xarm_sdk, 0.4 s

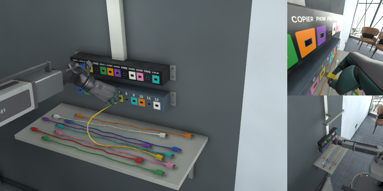R 775 -52 151, 51 1 -86, 4 -100 1, 0, tips 18 37 123, 17 61 122, 7 32 69, -8 28 63, -17 31 56. Base. Camera -254 -810 820, 76 45 -46, 49 -87 -5
arm.set_servo_cartesian([774.7, -52.0, 151.3, 179.1, -31.0, 2.7])
arm.set_gripper_position(0)
arm.move_thumb(18.3, 37.0, 122.6)
arm.move_index(16.7, 61.2, 122.1)
arm.move_middle(6.7, 32.4, 69.4)
arm.move_ring(-8.0, 28.4, 63.1)
arm.move_little(-17.2, 30.8, 55.5)
base.move(0.0, 0.0, 0.0)

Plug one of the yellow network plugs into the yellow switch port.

arm.set_servo_cartesian([782.2, -51.9, 150.5, 179.1, -31.0, 2.7])
arm.move_thumb(19.7, 55.2, 115.0)
arm.move_index(18.8, 45.5, 117.1)
arm.move_middle(6.7, 32.6, 68.9)
arm.move_ring(-8.7, 28.5, 62.7)
arm.move_little(-16.4, 30.9, 56.3)
base.move(0.2, 0.0, 0.0)
